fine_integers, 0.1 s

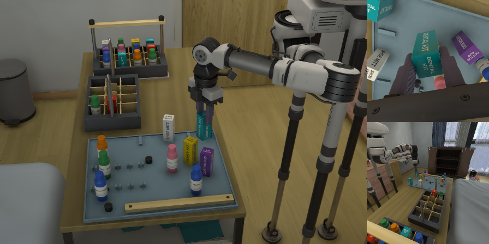R 545 156 157, 0 0 -100, -48 88 0, 33. Base. Camera 747 1297 959, -10 -81 -58, -99 12 0
54465,15598,15683,-7828,30402,26,3286,0,0,0

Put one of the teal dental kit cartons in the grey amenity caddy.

56182,13592,17084,-5284,30944,23,3259,-19,16,0
